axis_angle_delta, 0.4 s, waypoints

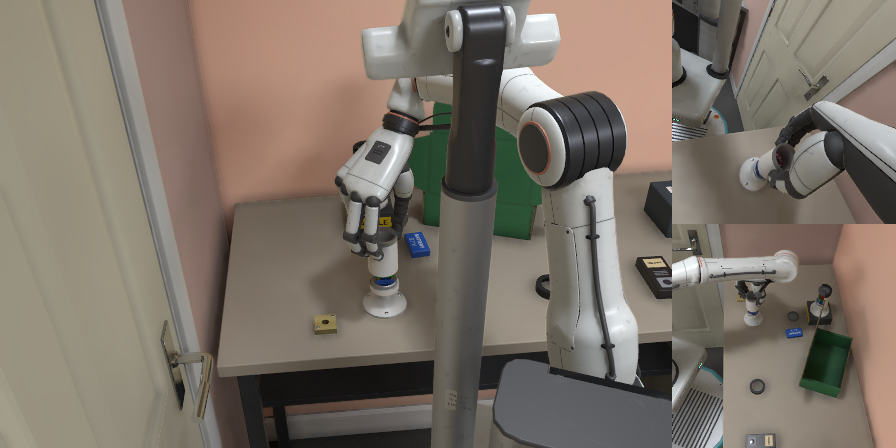R 325 373 150, 0 -1 -100, -94 35 0, 45, tips 22 32 177, 34 97 178, 9 99 178, -15 61 80, -31 59 73. Base. Camera -612 58 854, 76 33 -56, 36 -93 -5

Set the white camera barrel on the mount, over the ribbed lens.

position: 0.0 0.0 -1.0; rotation: 0.78 -0.63 -0.02 0.1; gripper: 3.0; thumb: 0.2 2.3 -0.5; index: -0.2 -1.1 -0.3; middle: 0.0 -1.3 -0.4; ring: 0.0 0.0 0.0; little: 0.1 -0.1 0.0
